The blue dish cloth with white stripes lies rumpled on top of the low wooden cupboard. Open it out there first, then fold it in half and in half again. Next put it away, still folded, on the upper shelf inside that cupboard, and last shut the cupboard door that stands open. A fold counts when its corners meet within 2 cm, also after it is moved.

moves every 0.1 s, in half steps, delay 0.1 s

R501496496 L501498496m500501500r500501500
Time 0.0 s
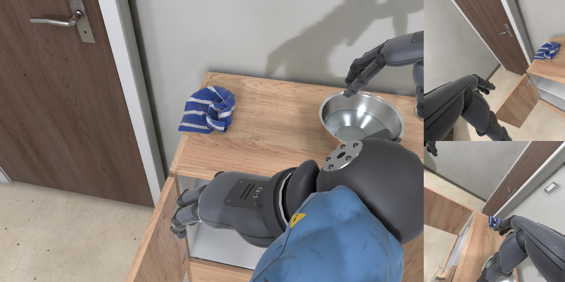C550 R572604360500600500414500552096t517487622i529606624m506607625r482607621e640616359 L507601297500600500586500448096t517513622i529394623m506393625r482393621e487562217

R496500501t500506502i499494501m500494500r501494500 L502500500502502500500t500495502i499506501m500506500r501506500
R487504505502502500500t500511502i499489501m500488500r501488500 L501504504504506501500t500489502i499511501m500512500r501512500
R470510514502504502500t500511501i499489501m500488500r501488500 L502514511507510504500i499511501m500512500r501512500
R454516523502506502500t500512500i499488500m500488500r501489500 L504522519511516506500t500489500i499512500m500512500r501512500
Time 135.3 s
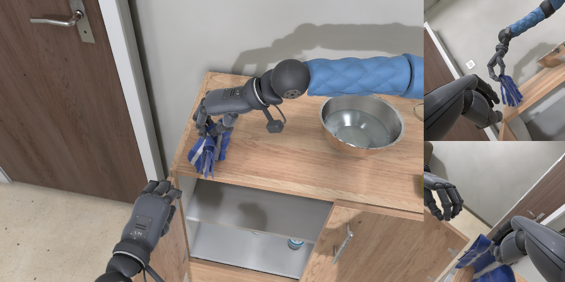C550 R497647380476597505405476520000t516546620i524557624m506558624r487554621e610607369 L477662344520567572482575436015t517469624i525438625m506437624r486437621e456648218

hold
hold
hold
hold
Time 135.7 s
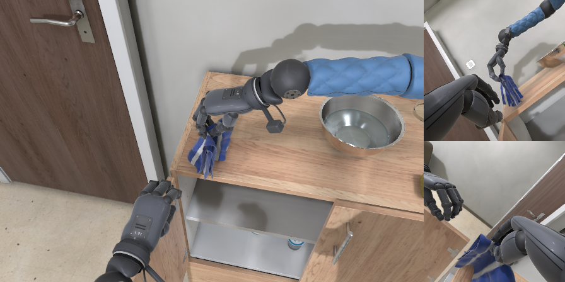C550 R497647380476597505405476520000t516546620i524557624m506558624r487554621e610607369 L477662344520567572482575436015t517469624i525438625m506437624r486437621e456648218

hold
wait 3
R505500495
R510508492
R517516489500498500500
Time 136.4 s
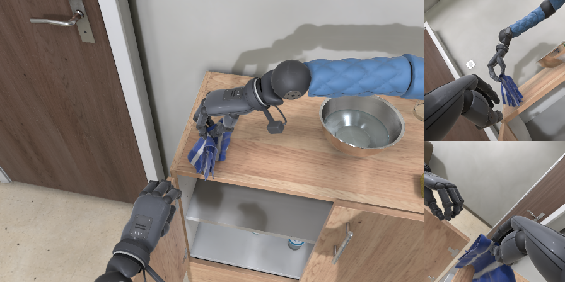C550 R498648379476597505405476520000t516546620i524557624m506558624r487554621e610607369 L477662344520567572482575436015t517469624i525438625m506437624r486437621e456648218

R523524486
R530530484
R536532483500500502500
R540534484499500504500
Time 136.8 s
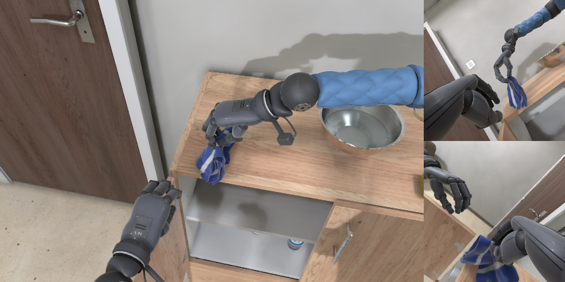C550 R504655376476597505405475520000t516546620i524557624m506558624r487554621e617615369 L477662344520567572482575436015t517469624i525438625m506437624r486437621e456648219

R542534484501500504500
R542532484501500504500
R542528486501500506500
R542526486503500507500
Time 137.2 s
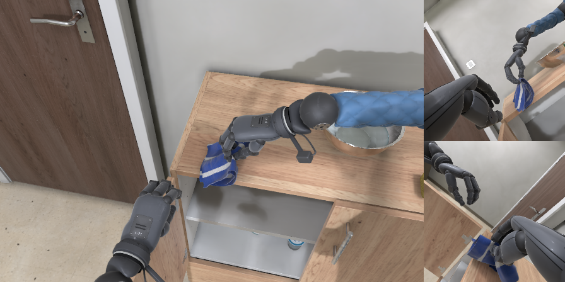C550 R513663374471596506406471520000t516546620i524557624m506558624r487554621e628630367 L477662344520567572482575436015t517469624i525438625m506437624r486437621e456648218

R544526487503500507500
R545524489502500509500m500491496e541568468
R545524489502500509500
R539520490501498506500
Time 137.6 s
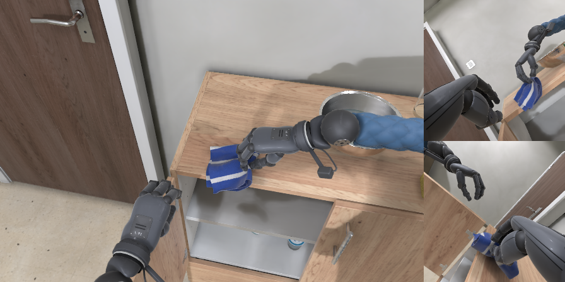C550 R522669372465593508409464519000t516546620i524557624m506558624r487554621e638647359 L477662344520567572482575436015t517469624i525438625m506437624r486437621e456648218

R533516490501498504500
R524512493501500504500
R515506495
R507500495
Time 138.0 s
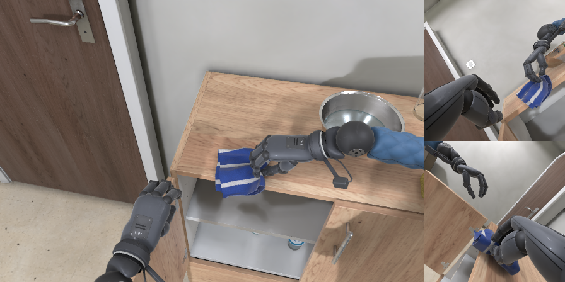C550 R528672371462592508410461519000t516546620i524557624m506558624r487554621e643655353 L477662344520567572482575436015t517469624i525438625m506437624r486437621e456648219

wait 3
R502496498
R502496498500500498500 L505498497t500506500i501494500m500495500r499494500
R502496500499502496500 L510504500502500498500
R502496502498502489500 L518512502506498499500t500505500m500495500
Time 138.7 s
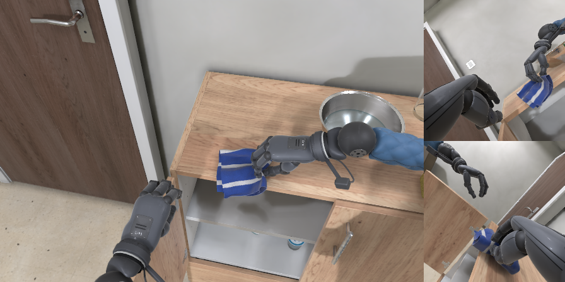C550 R528672370463593508409462519000t516546620i524557624m506558624r487554621e643655353 L477662344520567572482575436016t517470624i525437625m506437624r486436621e456648219

R501498506496502481500 L527522506511496498500
R500498508495504476500 L539528510513494497500
R502498511493506472500 L545534511515494497500
R502496511492506470500 L547532510517494497500
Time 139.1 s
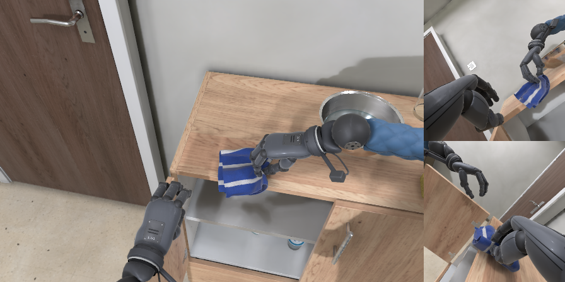C550 R529673372478597505405477522000t516546620i524557624m506558624r487554621e637645359 L484668347519560578486580442026t517474624i525432625m506432624r485431621e461661220

R500496508493504472500 L543532509515496497500
R501498506495502474500 L538528506513496497500
R501500504495502476500 L532524503513496497500
R502500502494502478500 L528520502513498499500
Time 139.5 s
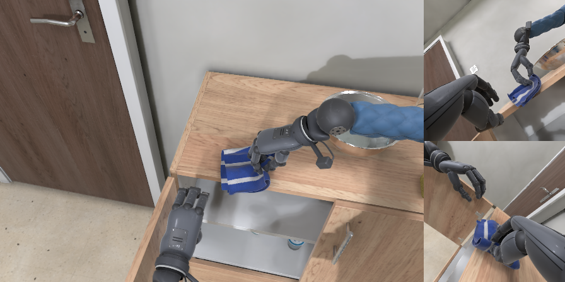C550 R529673374496600501403496525000t516547620i524557624m506558624r487554621e632636364 L492674349518552583489585449026t517474624i525432625m506432624r485431621e470675221

R500500502496500481500 L524520501511498498500
R500500502496500481500 L524520501509498498500
R500502502496502481500 L526520501511498498500e570544508
R502502502495502483500 L524518501511498498500
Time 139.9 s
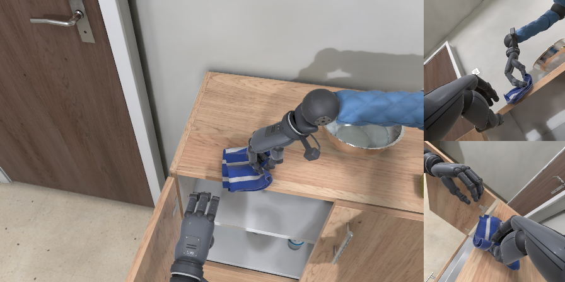C550 R530674375514599496405515526000t516547620i524558624m506558624r487554621e623624368 L498680350517544588492590457026t517474624i525432625m506432624r485431621e489692223

R500500500495500485500 L520516500509498498500
R500498500497500487500 L516510499506498499500
R500498500498500491500 L511506498
R502498498499500496500 L506502499502500500500e511502504
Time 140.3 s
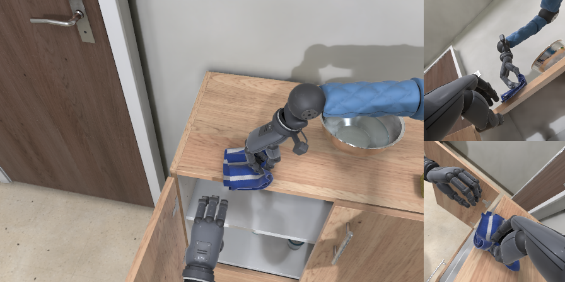C550 R530674376525597493407526526000t516547620i524558624m506558624r487554621e618619369 L502683351516539591493592462026t517474624i525432625m506432624r485431621e499696224

Le503500505
hold
hold
hold
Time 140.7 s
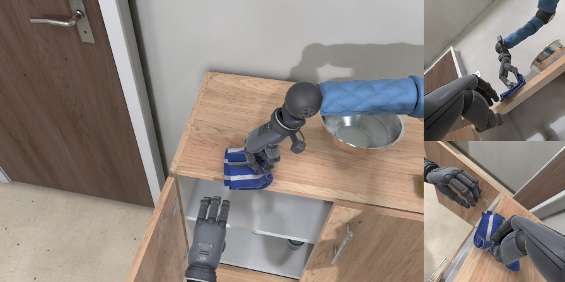C550 R530674376526596492407527526000t516547620i524558624m506559624r487554621e618619369 L502684351516538591493592462026t517474624i525432625m506432624r485431621e499697224

R500498498
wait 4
L505492505500498500500t500499500r500503500
L511488515t500495499i500502500m500501500e499488516
L519484524500498500500t500498500m500502500r500502500e497482526
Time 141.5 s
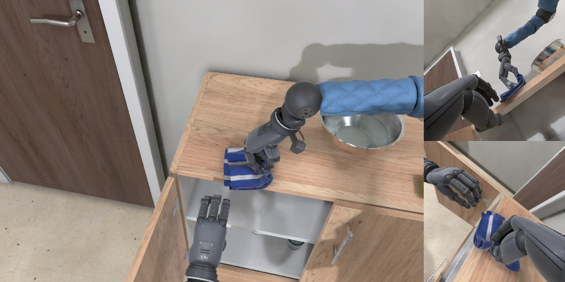C550 R530675376526596492407527526000t516547620i524558624m506558624r487554621e618619369 L503683352516538591493592462026t517474624i525432625m506432624r486433621e499696224

L525482530498496500500t500497500m500501500r500501500e500480531
L524478532496494499500t500497500i500502500e499478533
L523478529t500498500i500504500m500504500r500503500e500478531
L516478520496498501500t500498499i500502499m500501500r500505500e491478525
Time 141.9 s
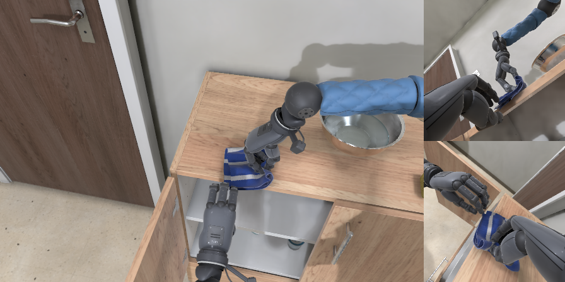C550 R530675376526596492407527526000t516547620i524558624m506558624r487554621e618619369 L508679360513540591495592460019t517470623i525435625m506434624r486435621e499691232

L510478510t500499500i500502500m500501500r500502500e481478514
L503476505496500501500r500503500e473476511
L502478502496500501500t500498500i500502500m500501500r500503500e476478509
L504480503t500501500i500499500r500501500e486482509
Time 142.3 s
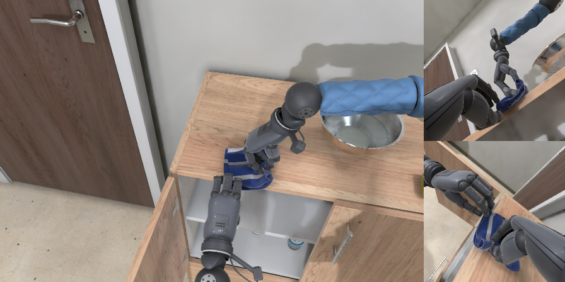C550 R530675376526596492407527526000t516547620i524558624m506558624r487554621e618619369 L509676362512543589494590457017t517469623i525436625m506435624r486438621e495688234

L503486505t500497500i500502500r500502500e496488511
L503490507t500500501i500501500m500502500r500498500
L503492505t500499500i500501500m500501500r500502500
Lt500497499i500502499m500502500r500503500
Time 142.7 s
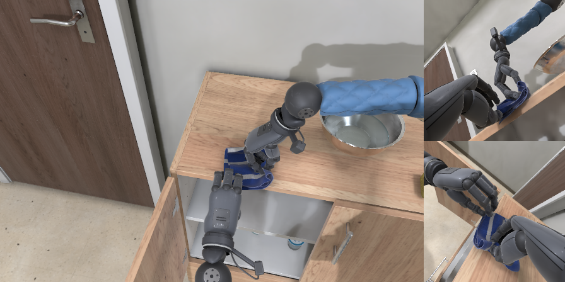C550 R530675376526596492407527526000t516547620i524558624m506558624r487554621e618619369 L510674364512543589494590457014t517468624i525438625m506436624r486439621e492685235

L500496498t500501500i500500501r500499500
Lt500501500i500500501
Li500499500
hold
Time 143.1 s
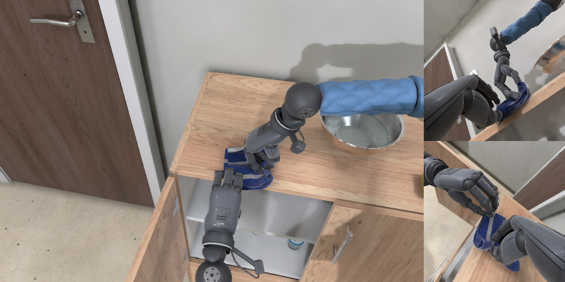C550 R530675376526596492407527526000t516547620i524558624m506558624r487554621e618619369 L510674364512543589494590457013t517468623i525438625m506438624r486439621e493685236

Lt500498500i500505499m500502500r500503500
Lt500496500i500504500m500504500r500505500
Lt500496500m500504500
L501496496498500500500t500496500i500504500m500505500r500505500
L501498496t500496500i500504500m500505500r500505500
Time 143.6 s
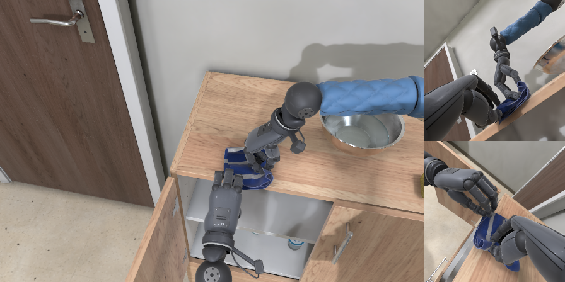C550 R530675376526596492407527526000t516547620i524558624m506558624r487554621e618619369 L510674364512543589494590457007t517465623i524442624m506441624r486442621e493685236

L500498498498500502500t500496500i500504500m500505500r500505500
Lt500496500i500505500m500505500r500505500
Lt500496500i500505500m500505500r500505500
L501500496498500500500t500496500i500505500m500505500r500505500
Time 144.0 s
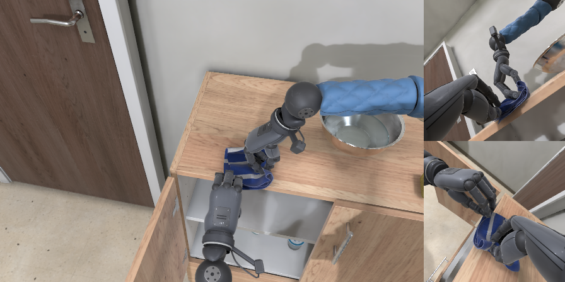C550 R530675376526596492407527526000t516547620i524558624m506558624r487554621e618619369 L510674364512545589494589456000t517461623i524446625m506447625r487448621e491683236

Lt500495500i500505499m500505500
L500496498498500502500t500494500
L500496498t500495499m500502499
Lt501491497i499506498m500503498
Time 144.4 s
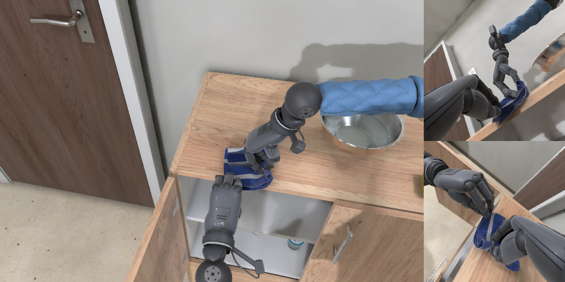C550 R530675376526596492407527526000t516547620i524558624m506558624r487554621e618619369 L510675364512546588494589454000t516460625i524449625m506451625r487453621e489681236

Lt501491497i499507498m500504498
hold
hold
L498496498
L494496499
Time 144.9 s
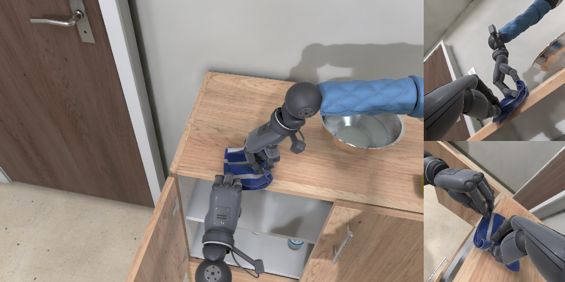C550 R530675376526596492407527526000t516547620i524558624m506558624r487554621e618619369 L510675364512547588494588454000t516459625i524449625m506451625r487453621e489681236

L492494500
L489494502498500500500
L489494502
L492494500
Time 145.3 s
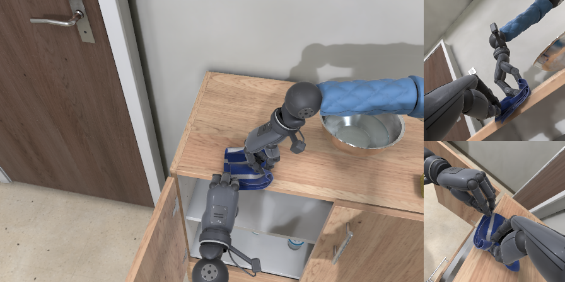C550 R530675376526596492407527526000t516547620i524558624m506558624r487554621e618619369 L508674365512547587494588453000t516459625i524449625m506451625r487453621e488680237

hold
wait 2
Rt504519490i499486494m500493497r500501500
Rt502505498i500494498m500498499r500505500
Rt501488502i500504500m500505500r499508500
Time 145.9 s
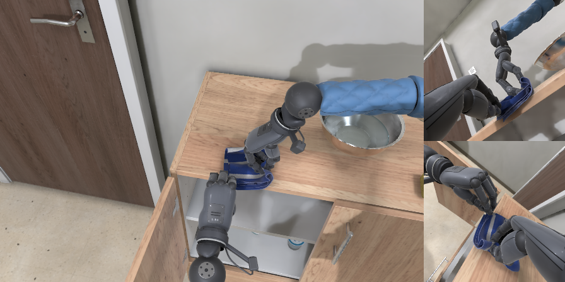C550 R530675376526596492407527526000t516547620i524558624m506559624r487555621e618619369 L507674366512547587494588453000t516459625i524449625m506451625r487453621e488680237

Rt501482504i501508501m500507501r499508500
Rt501480503i501509501m500507501r499508500
Rt500488502i501506501
Rt500496500
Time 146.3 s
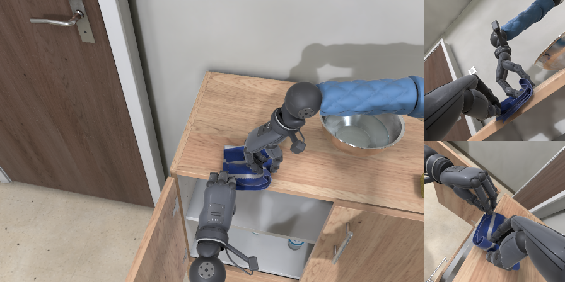C550 R530675376526596492407527526019t517529624i525564624m506565624r486564621e618619369 L507674366512547587494588453000t516459625i524449625m506451625r487453621e488680237

Ri500503500
hold
R503498496500500498500
Ri500502501
Ri500502501
R502496498 L501496496
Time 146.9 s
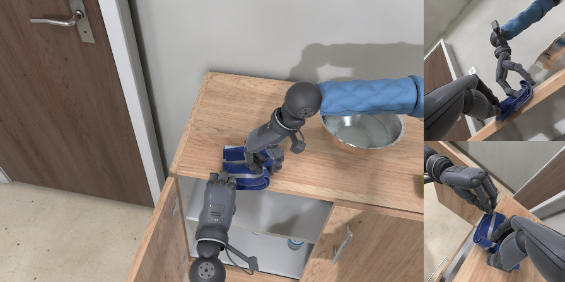C550 R530674376526596492407528526022t517528623i525565624m506566625r486566621e618619370 L507674366512547587494588453000t516459625i524449625m506451625r487453621e488680237

hold
R502494498502502500500
R504488499502502502500m500499500
R506478499503500507500t500498500i500504500m500502500r500503500
R506468501504498511500i500502500
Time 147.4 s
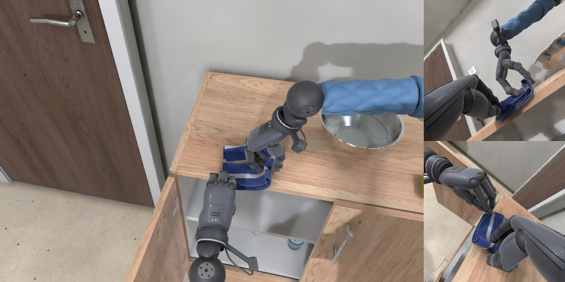C550 R531672377524597493407525527023t517528623i525568625m506566625r486566621e620620369 L507674366512547587494588453000t516459625i524449625m506451625r487453621e488680237

R505462505505500515500t500495500i500503500m500505500r500505500
R503456513506500520500
R501454516506500522500
R496456518506500522500
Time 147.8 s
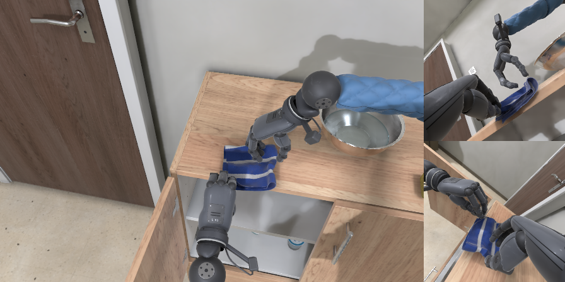C550 R531664380510599497404511527031t517523623i526570625m506571625r485571621e626626367 L507674366512547587494588453000t516459625i524449625m506451625r487453621e487680237

R495466515505500517500
R496476511504500511500
R497484505503500507500
hold
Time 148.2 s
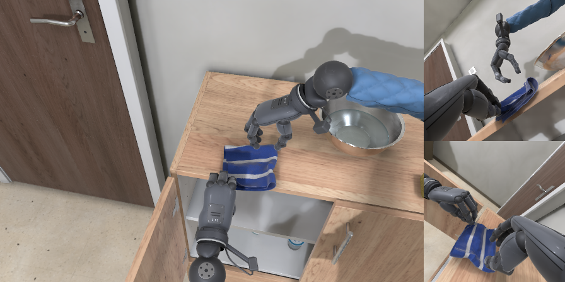C550 R530659383501600500404501528032t517523623i526571625m506571625r485571621e627628367 L507674366512547587494588453000t516459625i524449625m506451625r487453621e488680237

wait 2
L498496498
L496496499
L493496503
L491496502502500500500
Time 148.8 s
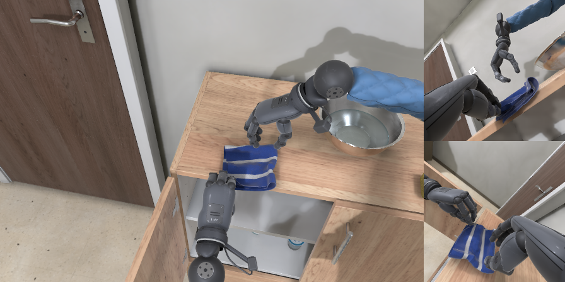C550 R529659383500600500404500528032t517523623i526571625m506571625r485571621e628628367 L507674366512547587494588453000t516459625i524449625m506451625r487453621e488680237

L492496500
L496496501
L498494500
hold
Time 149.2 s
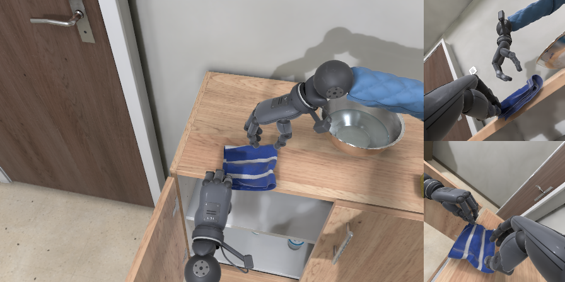C550 R529659383500600500404500528032t517523623i526571625m506571625r485571621e628628367 L505674367512547588494588454000t516459625i524449625m506451625r487453621e490680238

hold
hold
L498496498
L495496497
L494496499
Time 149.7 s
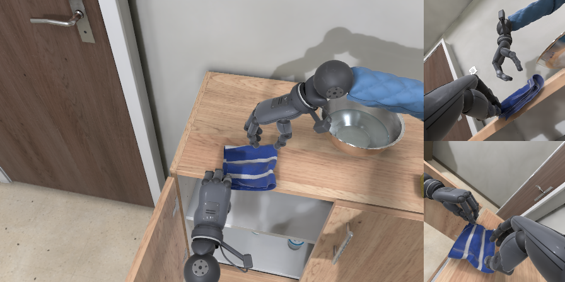C550 R529659383500600500404500528032t517523623i526571625m506571625r485571621e628628367 L504674367512547588493588454000t516459625i524449625m506451625r487453621e490680238

L492496498500498500500
L496494499t501495498i500502499m500499499r500496500
Lt501503499i501494500m500493499r499494499
L500492498t501508499i500496498m500491500r499489500
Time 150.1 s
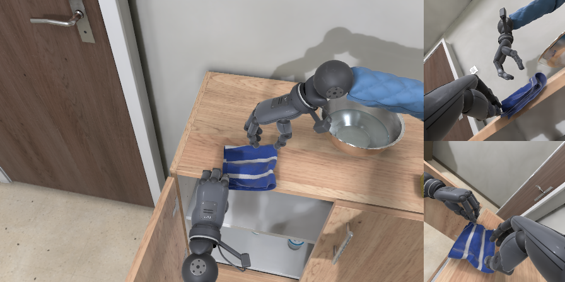C550 R529659383500600500404500528032t517523623i526571625m506571625r485571621e628628367 L503674367511547588494588454000t516459624i524448625m506449625r487450621e490680238

L498492498i501490500m500492500r499492500
L495492495t500507500i501493500m500493500r499491501
L491494492
L484496489
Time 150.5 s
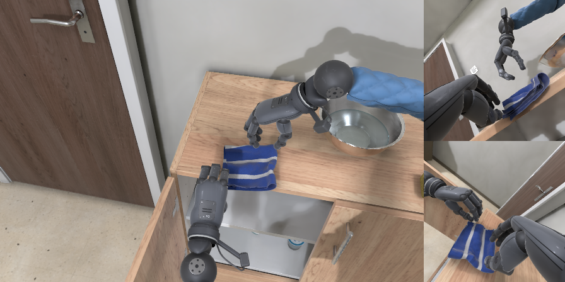C550 R529659383500600500404500528032t517523623i526571625m506571625r485571621e628628367 L502673367511547588494588454011t517467624i525439625m506440624r486440621e488679238

L479494483500502502500r500499500
L473488472496504501500
L469482461491504502500
L461476449487506503500
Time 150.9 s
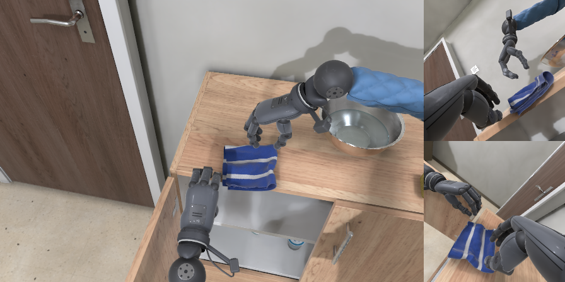C550 R529659383500600500404500528032t517523623i526571625m506571625r485571621e628628367 L497672363513549586492587452012t517468624i525439624m506439624r486439621e483677235

L460474445485508503500
L467478452487506501500
L477484465490506500500
R502496498 L490490482
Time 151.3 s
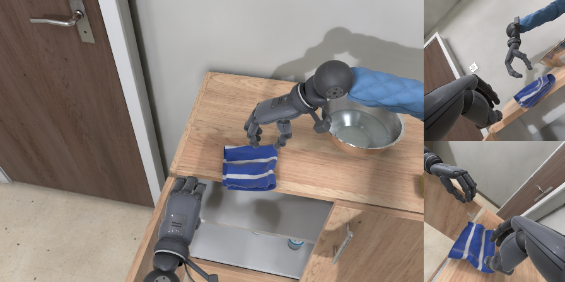C550 R529659383500600500404500528032t517523623i526571625m506571625r485571621e628628367 L489668353515557581489582444012t517468624i525439624m506439624r486439621e464662226

L497494493
hold
hold
R496516491499494496500t500506500i499494500m500494500r501494500
R491538486498490489500t500511500m500489500r501490500
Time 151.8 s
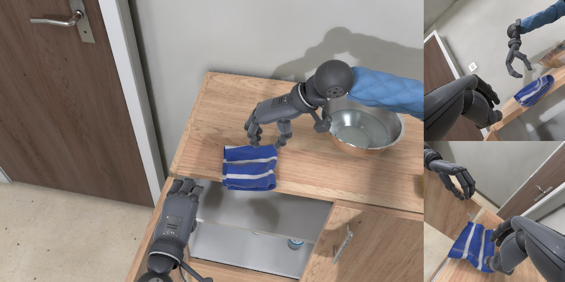C550 R529659383501600500404501527031t517523623i526570625m506571625r485571621e627628367 L488668351516559579488581443012t517468624i525439624m506439624r486439621e462658224

R489552483499488487500t500505500i499494500m500495500r500495500
R491556484498486489500t500504500i499494499m500494499r500495500
R494546491497490493500t500499500i500498500m500499500r500497500
R499530496t501507498i500495498m500497499
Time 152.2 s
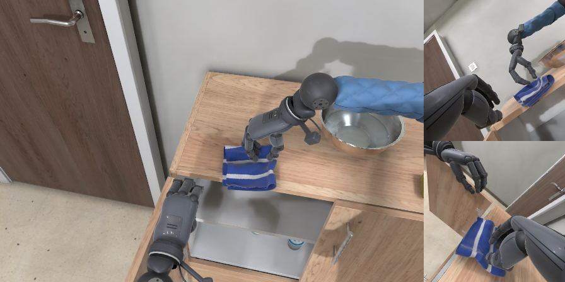C550 R527671380510600499402510517016t517530623i525563625m506562624r486563621e623624368 L488668351516559579488581443012t517468624i525439624m506439624r486439621e462658224

R501518496t500501500i500498500m500499500
R501510494t500504499i500497499r500497500
R500502492t501512497i499493498m500496499r500495500
R500498488500502500500t502523491i499487495m500493497
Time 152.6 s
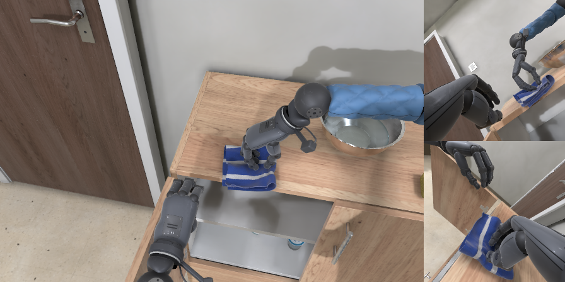C550 R527675380510599498402510517011t517533623i525560624m506561624r486560621e623624368 L488668351516559579488581443012t517468624i525439624m506439624r486439621e462658224

R501498484t502519492i499489496
R502496482500502500500t501510496i500494498m500496499r500497500
R500494488t501502500i500496500m500500501
R500488492502502500500t501499501i500498500
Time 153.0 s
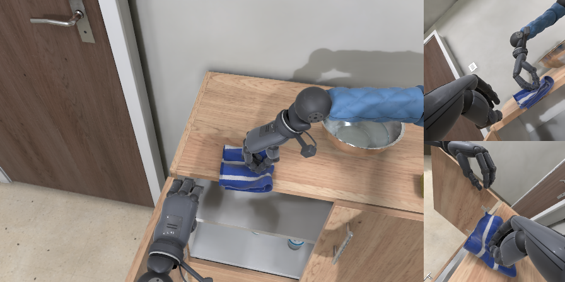C550 R527675377510599498402510518000t517546619i524554622m506555622r487556621e624625368 L488668351516559579488581443012t517468624i525439624m506439624r486439621e462658224

R501476496502502502500t501498502i500498500r500498500
R502462498501504506500t501498502i500499500m500500501r500498500
R504446501502506509500t501494502i500503501m500504501r500503500
R504432503502508511500t500487502i501511501m500510501r499508500
